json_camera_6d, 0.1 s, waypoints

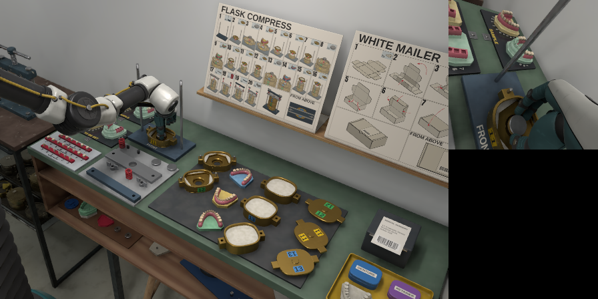R -222 -59 1560, -5 81 59, -14 -59 80, 27, tips 14 25 125, 25 66 126, 7 67 125, -10 42 60, -21 40 54. Base. Camera 934, 5 -80 -59
{"arm": {"position": [-0.222, -0.059, 1.560], "rotation": [-0.989, 0.039, -0.139, -0.136, -0.591, 0.796], "gripper": 0.027, "thumb": [0.014, 0.025, 0.125], "index": [0.025, 0.066, 0.126], "middle": [0.007, 0.067, 0.125], "ring": [-0.010, 0.042, 0.060], "little": [-0.021, 0.040, 0.054]}, "base": [0.000, 0.000, 0.000]}

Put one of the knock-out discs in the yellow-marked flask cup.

{"arm": {"position": [-0.222, -0.057, 1.560], "rotation": [-0.991, 0.037, -0.132, -0.128, -0.593, 0.795], "gripper": 0.013, "thumb": [0.016, 0.032, 0.123], "index": [0.024, 0.062, 0.125], "middle": [0.007, 0.064, 0.124], "ring": [-0.010, 0.042, 0.060], "little": [-0.021, 0.040, 0.054]}, "base": [0.000, 0.001, 0.001]}
